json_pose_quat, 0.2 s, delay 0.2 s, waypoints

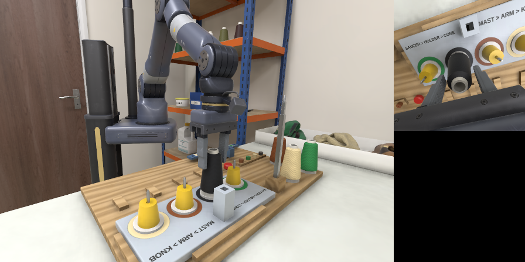R 247 -511 123, -1 1 -100, -84 -55 1, 57. Base. Camera 150 -935 284, 13 97 -21, 99 -13 2
{"arm": {"position": [0.247, -0.511, 0.123], "rotation": [0.001, 0.880, -0.475, -0.007], "gripper": 0.057}, "base": [0.000, 0.000, 0.000]}

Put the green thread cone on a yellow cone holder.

{"arm": {"position": [0.247, -0.511, 0.173], "rotation": [0.001, 0.882, -0.472, 0.001]}, "base": [0.001, 0.000, 0.000]}
